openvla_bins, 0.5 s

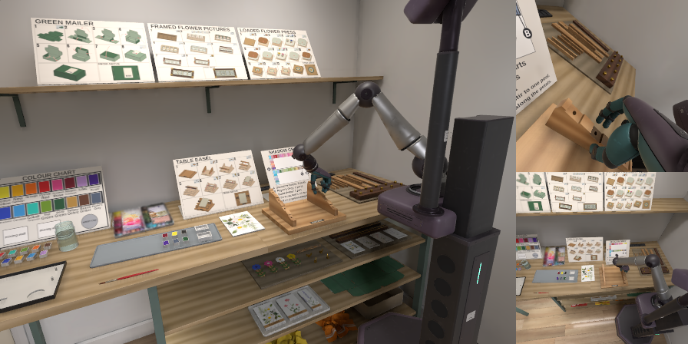R 297 90 1376, 4 95 30, 91 -16 38, 35, tips 15 22 124, 24 72 126, 6 72 125, -10 40 66, -21 39 60. Base. Camera 580, -4 -96 -27

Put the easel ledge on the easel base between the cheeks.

171 72 174 128 128 128 96 128 128 128 128 128 128 128 128 128 128 128 128 128 128 128 128 128 128
